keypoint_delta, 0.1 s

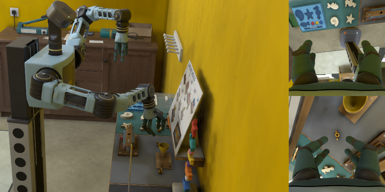R 116 919 1700, 29 96 1, -76 24 -61, 41, tips 18 -28 131, 19 29 131, -19 28 131, -19 -28 131. L -85 640 1997, 0 100 0, -12 0 -99, 112, tips 19 66 131, 19 -66 131, -19 -66 131, -19 66 131. Base. Camera 1011, 3 40 92, 100 -6 0

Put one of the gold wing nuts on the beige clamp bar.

R508527501495501494506497505t500504500i500496500m500495500r500505500 L500500500 B500500500
